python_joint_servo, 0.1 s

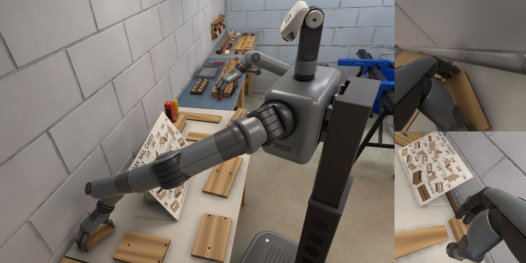R joints 0 59 9 128 91 -69 -33, 492 -250 258, 20 17 -96, 43 87 25, 46, tips 16 16 123, 26 78 125, 6 78 124, -15 78 121. L joints 51 67 -79 49 -123 50 -88, 582 600 14, 5 3 -100, -25 -97 -5, 96, tips 17 17 119, 30 -111 121, 6 -110 123, -18 -103 121. Torso joints 759. Base. Camera -159 823 892, 52 -64 -57, -81 -58 -8
right.servo_j([0.003, 1.022, 0.161, 2.230, 1.590, -1.196, -0.582])
right.gripper.move(0.046)
right.move_thumb(0.016, 0.016, 0.123)
right.move_index(0.026, 0.078, 0.125)
right.move_middle(0.006, 0.078, 0.124)
right.move_ring(-0.015, 0.078, 0.121)
left.servo_j([0.893, 1.173, -1.383, 0.850, -2.143, 0.874, -1.539])
left.gripper.move(0.096)
left.move_thumb(0.017, 0.017, 0.119)
left.move_index(0.030, -0.111, 0.121)
left.move_middle(0.006, -0.110, 0.123)
left.move_ring(-0.018, -0.103, 0.121)
torso.move(0.759)
base.move(0.000, 0.000, 0.000)

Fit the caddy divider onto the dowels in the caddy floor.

right.servo_j([0.069, 0.973, 0.121, 2.203, 1.660, -1.196, -0.718])
right.gripper.move(0.045)
right.move_thumb(0.017, 0.016, 0.123)
right.move_ring(-0.016, 0.078, 0.121)
left.servo_j([0.910, 1.215, -1.381, 0.903, -2.139, 0.901, -1.540])
left.gripper.move(0.095)
left.move_thumb(0.017, 0.010, 0.122)
left.move_index(0.029, -0.098, 0.126)
left.move_middle(0.006, -0.103, 0.125)
left.move_ring(-0.018, -0.102, 0.121)
